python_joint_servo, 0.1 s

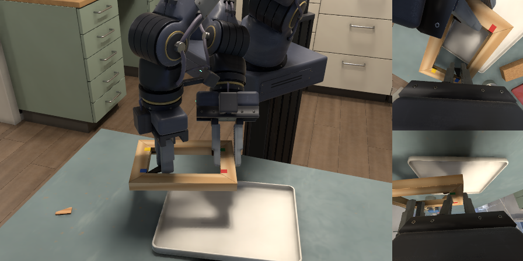R joints -60 87 8 44 -38 29 29, 399 468 893, 35 55 -76, -84 55 0, 25. L joints 21 36 -4 81 -20 56 -23, 500 422 897, -1 0 -100, 17 99 0, 15. Torso joints 516. Camera 761 927 1316, -46 -71 -53, -84 54 0
right.servo_j([-1.054, 1.526, 0.132, 0.769, -0.665, 0.508, 0.504])
right.gripper.move(0.025)
left.servo_j([0.360, 0.636, -0.064, 1.421, -0.347, 0.974, -0.398])
left.gripper.move(0.015)
torso.move(0.516)

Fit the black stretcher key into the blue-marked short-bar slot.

right.servo_j([-1.056, 1.526, 0.130, 0.770, -0.666, 0.508, 0.506])
right.gripper.move(0.000)
left.servo_j([0.359, 0.639, -0.063, 1.412, -0.346, 0.980, -0.399])
left.gripper.move(0.000)
